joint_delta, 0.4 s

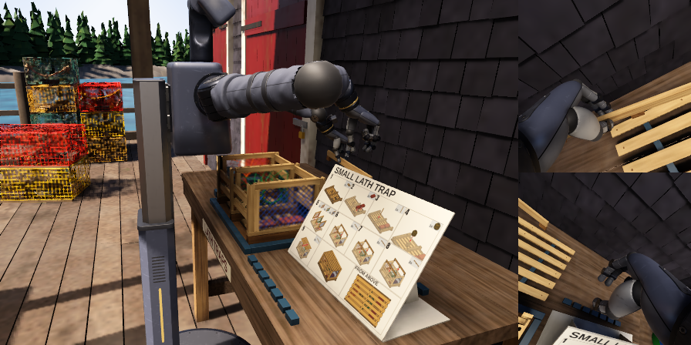R joints 112 67 -105 129 67 -71 66, 479 -244 313, 0 1 -100, 100 1 0, 29, tips 15 25 125, 24 69 126, 6 69 125, -10 40 66, -22 39 60. L joints 87 42 -105 80 66 -41 61, 674 218 157, -1 -20 -98, -100 -7 3, 4, tips 14 -36 124, 24 -54 126, 7 -56 125, -10 -42 56, -22 -42 51. Torso joints 821. Base. Camera -115 -1227 545, 27 92 -27, 96 -27 2

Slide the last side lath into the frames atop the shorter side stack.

R513466487510498497548501t500500500i500500500m500500500r500501499l500500500 L568540510706437384661496t503479492i497512495m499508496r500500501l501501501 T499 B500500500
